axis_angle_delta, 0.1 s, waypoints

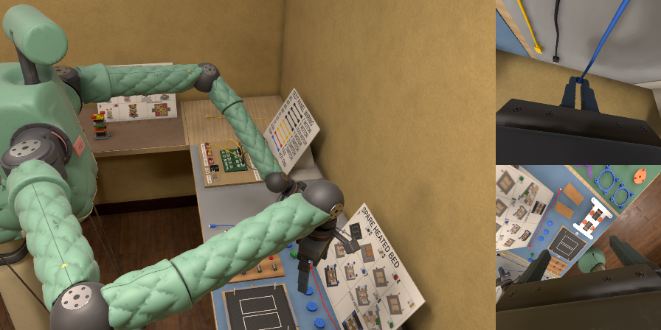R 730 -595 434, 0 0 -100, -65 -76 0, 110. L 979 79 71, 78 7 -63, -9 100 0, 11. Base. Camera 424 -1307 1246, 17 81 -56, 98 -19 2

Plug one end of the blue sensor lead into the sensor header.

right position: 0.0 -0.1 -0.1
left position: -3.0 3.8 5.7; rotation: -0.11 0.43 0.90 23.0; gripper: 0.0
base: 0.0 0.0 0.0
